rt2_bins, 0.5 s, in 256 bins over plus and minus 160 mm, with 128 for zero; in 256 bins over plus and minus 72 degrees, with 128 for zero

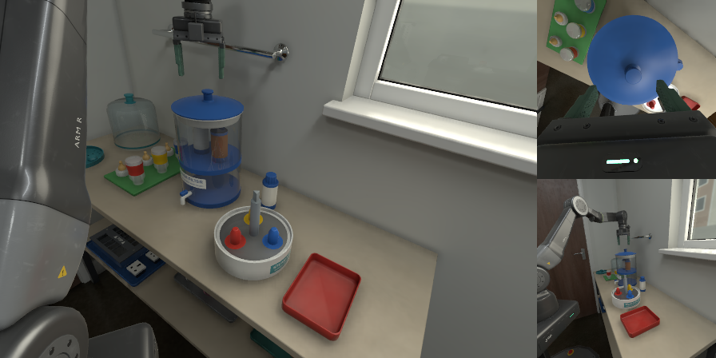R 354 578 1126, 0 0 -100, 94 -35 0, 92. Base. Camera 230 -166 1297, 35 76 -55, 93 -37 8

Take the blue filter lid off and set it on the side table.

0 137 126 89 128 127 128 126 128 128 128
